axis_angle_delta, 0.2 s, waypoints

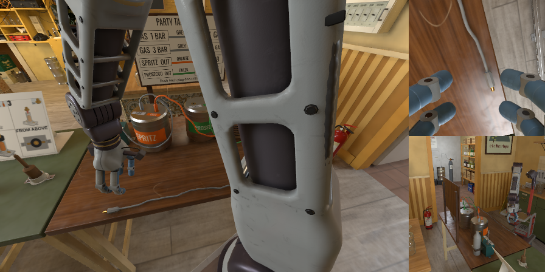R 687 185 144, 5 10 -99, -80 60 2, 47, tips 19 -31 147, 18 31 147, -18 31 147, -18 -31 146. Base. Head -35 38. Camera 299 141 547, 65 -45 -62, -57 -82 0

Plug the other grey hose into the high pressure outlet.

position: 0.7 3.4 -3.7; rotation: -0.28 -0.05 0.96 13.1; gripper: 4.7; thumb: 0.0 -0.1 0.0; index: 0.0 0.0 0.0; middle: 0.0 0.0 0.0; ring: 0.0 0.0 0.0
